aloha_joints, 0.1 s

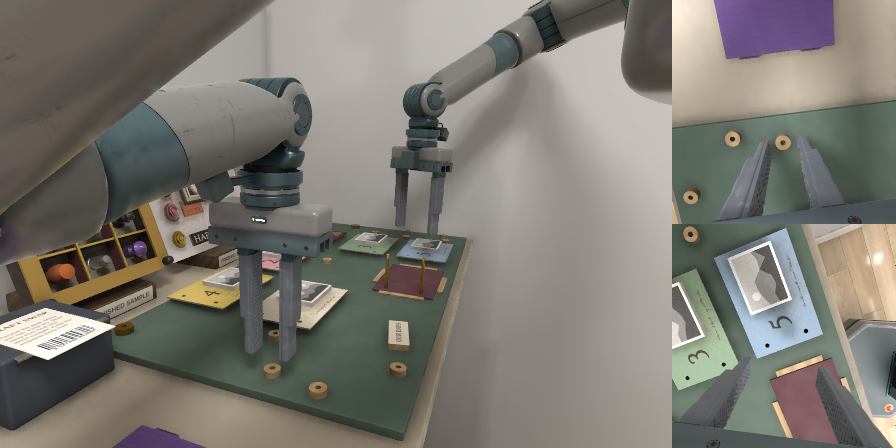R joints 94 43 -124 110 81 -59 -16, 538 -255 101, 0 1 -100, -100 9 1, 78. L joints 31 46 -59 129 51 -100 4, 399 230 51, 0 1 -100, 90 43 0, 32. Torso joints 869. Base. Camera 37 490 295, 69 -69 -22, -70 -71 3
[0.543, 0.810, -1.021, 2.259, 0.885, -1.753, 0.065, 0.25, 1.633, 0.756, -2.164, 1.927, 1.412, -1.035, -0.283, 0.61, 0.869, 0.000, 0.000, 0.000]

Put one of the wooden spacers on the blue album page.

[0.542, 0.803, -1.030, 2.254, 0.878, -1.748, 0.050, 0.25, 1.584, 0.826, -2.180, 1.802, 1.424, -0.981, -0.805, 0.61, 0.871, 0.000, 0.000, 0.000]
